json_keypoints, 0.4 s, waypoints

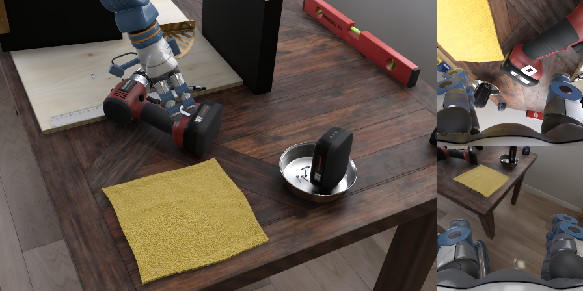R 393 -34 947, 34 81 -49, 94 -33 10, 115, tips 0 -72 116, 15 70 117, -15 70 117. L 301 555 900, 41 0 -91, -55 79 -25, 115, tips 0 72 116, 15 -71 117, -15 -71 117. Camera 642 -267 1546, -21 72 -66, 95 32 4
{"right": {"points": [352.1, -131.2, 1005.3, 329.4, -12.1, 940.2, 455.6, -56.7, 953.6], "thumb": [0.0, -71.6, 115.8], "index": [15.3, 70.4, 117.4], "middle": [-15.3, 70.4, 117.4]}, "left": {"points": [252.1, 556.0, 1009.9, 264.0, 608.8, 883.4, 338.7, 502.1, 917.5], "thumb": [0.0, 72.0, 115.6], "index": [15.2, -70.7, 117.3], "middle": [-15.2, -70.7, 117.3]}}

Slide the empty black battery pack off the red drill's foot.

{"right": {"points": [352.2, -131.1, 1005.2, 329.4, -12.1, 940.2, 455.7, -56.7, 953.5]}, "left": {"points": [265.2, 569.1, 1006.9, 292.6, 648.4, 897.9, 323.7, 517.5, 893.6]}}
